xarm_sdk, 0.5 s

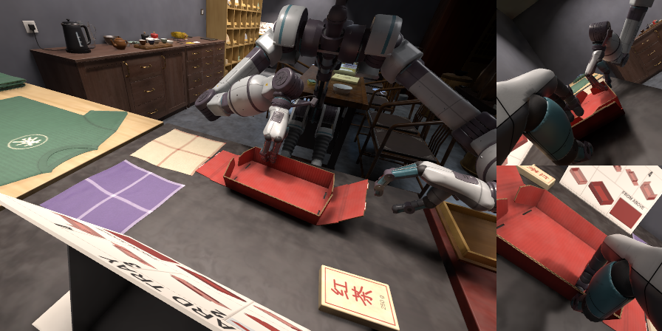R 617 -53 862, -1 0 -100, 100 -3 -1, 0, tips 20 44 152, 26 61 153, 3 60 153. L 732 287 922, -5 -56 -83, 7 82 -56, 47, tips 21 -24 153, 30 -92 155, 6 -91 155. Base. Camera 1273 85 1271, -78 -27 -56, -38 92 10
right.set_servo_cartesian([617.4, -52.8, 862.0, -179.6, 0.0, 88.5])
right.set_gripper_position(0)
right.move_thumb(19.9, 43.8, 152.4)
right.move_index(25.8, 61.3, 152.9)
right.move_middle(3.4, 60.3, 153.2)
left.set_servo_cartesian([732.2, 287.4, 921.9, -145.8, 0.1, 175.2])
left.set_gripper_position(339)
left.move_thumb(21.2, -23.8, 153.4)
left.move_index(29.8, -91.8, 154.9)
left.move_middle(6.2, -91.4, 154.7)
base.move(0.0, 0.0, 0.0)

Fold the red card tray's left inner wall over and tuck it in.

right.set_servo_cartesian([617.6, -53.3, 857.1, -179.4, 0.2, 88.3])
right.move_thumb(22.6, 73.8, 140.4)
right.move_index(29.0, 44.5, 145.1)
right.move_middle(6.7, 49.1, 146.4)
left.set_servo_cartesian([735.0, 286.4, 920.9, -145.8, 0.1, 175.2])
left.set_gripper_position(338)
left.move_thumb(21.1, -23.7, 153.4)
left.move_index(29.8, -91.4, 154.9)
